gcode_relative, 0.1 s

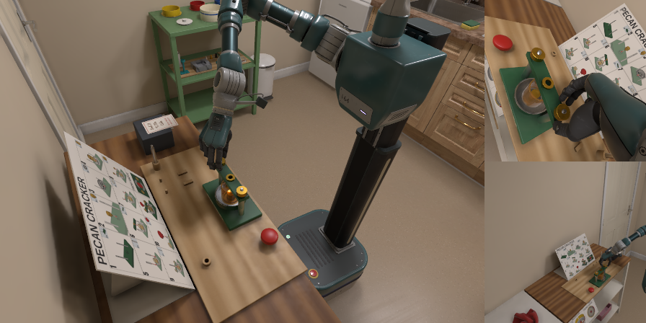R 500 -62 133, 2 0 -100, 72 69 1, 36, tips 15 21 125, 24 72 126, 7 72 125, -10 40 66, -22 39 60. Base. Camera 728 528 746, -32 -64 -70, -90 44 2

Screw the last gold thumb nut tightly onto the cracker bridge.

G91 G1 X-0.2 Y0.4 Z0.1 A0.0 B0.0 C0.0 S29.9
M100 (thumb) -0.1 3.0 0.0
M100 (index) 0.0 -3.0 0.0
M100 (middle) 0.0 -3.0 0.0
